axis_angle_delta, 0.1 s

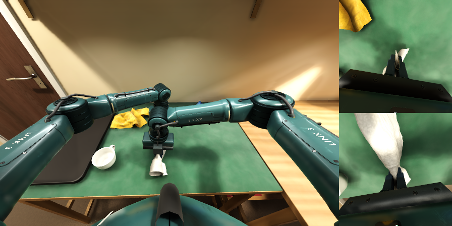R 380 47 854, -1 7 -100, 0 -100 -7, 8. L 543 49 857, 1 8 -100, -1 -100 -8, 6. Base. Head 0 40. Camera 114 0 1310, 77 0 -64, 0 -100 0

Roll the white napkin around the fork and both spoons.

right position: 0.0 1.0 0.5; rotation: 0.98 -0.20 0.00 2.5; gripper: 0.5
left position: 0.0 1.0 0.5; rotation: 1.00 0.00 0.00 2.5; gripper: 0.5
base: 0.0 0.0 0.0
